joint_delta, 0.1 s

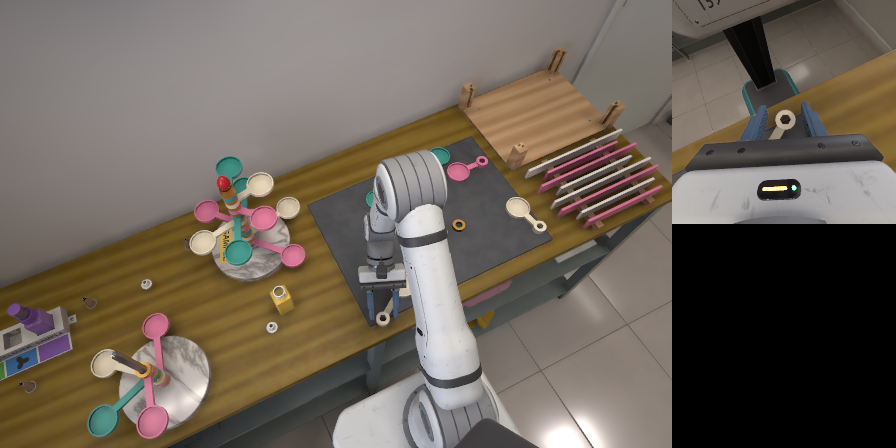R joints 10 46 121 10 58 3, 342 -15 66, -66 26 -71, 37 93 1, 48. Torso joints 611. Base. Camera 33 199 1193, 46 -17 -87, -42 -91 -5

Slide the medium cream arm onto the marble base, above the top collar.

R499504499500495501500
